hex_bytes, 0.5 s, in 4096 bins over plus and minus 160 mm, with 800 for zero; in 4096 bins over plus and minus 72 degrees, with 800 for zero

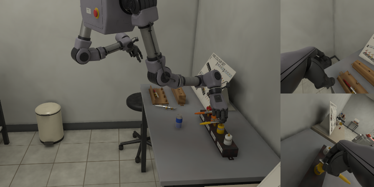R 430 706 1226, 11 99 0, 9 -1 -100, 6, tips 15 37 124, 21 58 125, 5 57 125, -12 42 57, -27 39 52. L 7 573 1822, 47 88 -5, -11 0 -99, 28, tips 15 -17 125, 23 -76 126, 5 -43 74, -11 -40 66, -27 -38 59. Base. Camera 826, 1 42 91, 100 -1 0

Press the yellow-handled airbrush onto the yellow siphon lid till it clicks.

81B7FD84D81776B805FFF800800800800800800800800800800800800800800800800800800800800800B5C800800800800800800800800800800800800800800800800800800
